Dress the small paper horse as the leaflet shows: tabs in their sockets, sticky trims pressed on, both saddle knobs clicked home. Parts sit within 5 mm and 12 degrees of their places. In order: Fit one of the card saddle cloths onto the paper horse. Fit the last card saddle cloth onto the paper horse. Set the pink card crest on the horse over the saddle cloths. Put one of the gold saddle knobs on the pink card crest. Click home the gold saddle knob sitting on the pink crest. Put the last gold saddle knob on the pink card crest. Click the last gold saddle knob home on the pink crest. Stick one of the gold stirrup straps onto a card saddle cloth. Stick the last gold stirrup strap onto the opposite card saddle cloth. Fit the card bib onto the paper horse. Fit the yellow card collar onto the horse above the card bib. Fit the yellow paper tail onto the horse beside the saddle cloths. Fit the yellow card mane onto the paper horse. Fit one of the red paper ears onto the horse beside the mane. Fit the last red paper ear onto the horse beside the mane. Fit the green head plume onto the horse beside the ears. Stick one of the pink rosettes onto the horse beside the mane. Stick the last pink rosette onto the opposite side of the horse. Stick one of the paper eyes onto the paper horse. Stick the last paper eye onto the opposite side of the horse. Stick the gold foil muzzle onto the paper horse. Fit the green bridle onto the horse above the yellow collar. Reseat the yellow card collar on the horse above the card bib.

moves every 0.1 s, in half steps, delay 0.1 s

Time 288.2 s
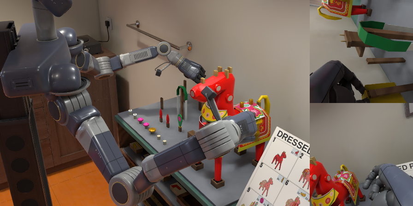C526 R550627470484551585596487526020t517523606i517572607m506544574r490540566l479539560e482659443 L550674648558575532449502586001t515465625i516441626m506456571r490460563l479461557e435653655

L535444481505500497500e541462503
L552440463507500496500e555456497
L552436442507498496500
L540436426505498497500
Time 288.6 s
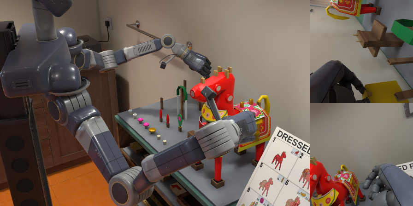C526 R550627470484551585596487526020t517523606i517572607m506544574r490540566l479539560e482659443 L558662644560573534449501586001t515465625i516441626m506456570r490459562l479460556e443645656

L526438416503500497500
L518440414
L514442413e547456482
L511444410e545454480
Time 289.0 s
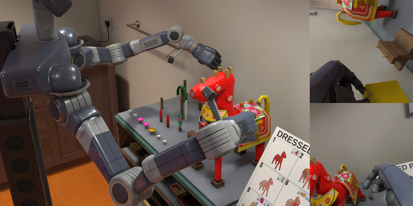C526 R550627470484551585596487526020t517523606i517572607m506544574r490540566l479539560e482659443 L565648626561571537449499586001t515465625i516441626m506456570r490459562l479460556e454636653

L508446407500502500500e547456474
L504448405t502496499i500504499l500500499e549458468
L502448407e548460464
L499448408498500499500e547460459
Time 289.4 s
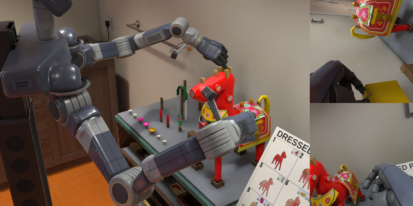C526 R550627470484551585596487526020t517523606i517572607m506544574r490540566l479539560e482658443 L567636606561571536449499586001t515465625i516441626m506456570r490459562l479460556e463626648

L499448408e545460459
L498450406e543456452
L496452405498500499500e539460449
L493450407e536464446
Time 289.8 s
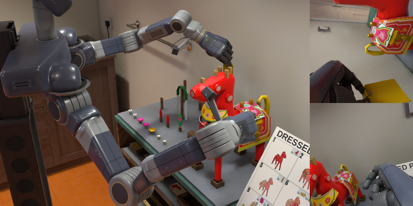C526 R550627470484551585596487526020t517523606i517572607m506544574r490540566l479539560e482658443 L568625585561571536449500586001t516465625i516441626m506456570r490459562l479460555e473617638

L493452407498502499500t499496499e533462441
L491452406
L489454406499500498500
L489454406
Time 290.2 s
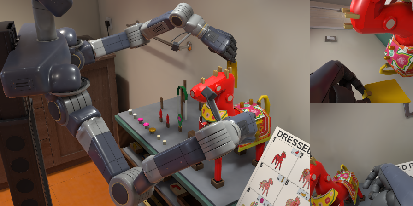C526 R550628470484551585596487526020t517523606i517572607m506544574r490540566l479539560e482659443 L567615563561571535450501587001t515465625i516441626m506456570r490459562l479460555e481608625

L489456406499500498500
L487458407e517466419
L480470415e509470432
L476480431499500498500e505478447
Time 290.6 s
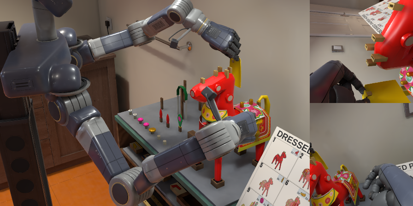C526 R550628470484551585596487526020t517523606i517572607m506544574r490540566l479539560e482659443 L565606542562571534450502586001t515465625i516441626m506456570r490459562l479460555e485600608

L476492452
L479500471
L487502488
hold
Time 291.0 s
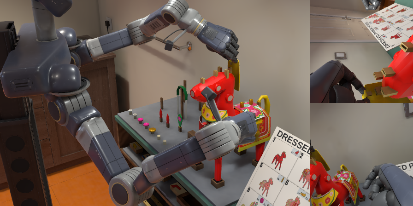C526 R550628470484551585596487526020t517523606i517572607m506544574r490540566l479539560e482659443 L561603531562570534449503586001t515465625i516441626m506456569r490459562l479460555e486597600

L498500501
hold
hold
hold
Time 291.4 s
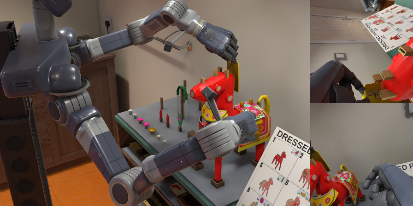C526 R550628470484551585596487526020t517523606i517572607m506544574r490540566l479539560e482659443 L560604529562571534450503586001t515465625i516441626m506456570r490459562l479460555e486597600

L497498503
L496498505
hold
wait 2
L498500501499502502500
